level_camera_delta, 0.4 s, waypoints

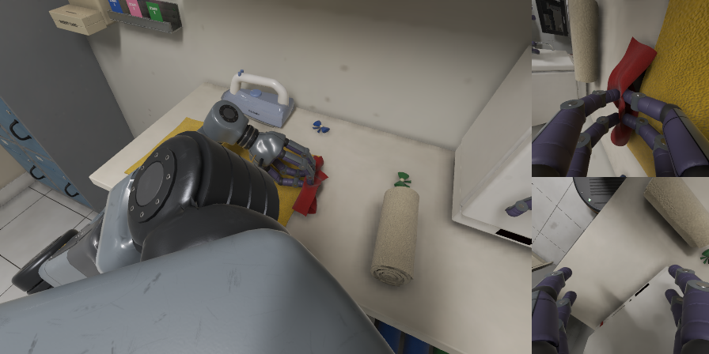R 494 405 200, 0 100 0, -32 0 95, 151, tips 22 -87 176, 22 87 176, -22 87 176, -22 -87 176. L 112 556 488, 82 55 -19, -53 84 13, 0, tips 22 9 174, 22 -9 175, -22 -7 176, -22 12 174. Head 71 49. Camera 602, 0 75 66, 100 0 0

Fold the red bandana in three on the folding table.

R500500500 L479509505505500520500t500480490i500530482m500533480r500470484
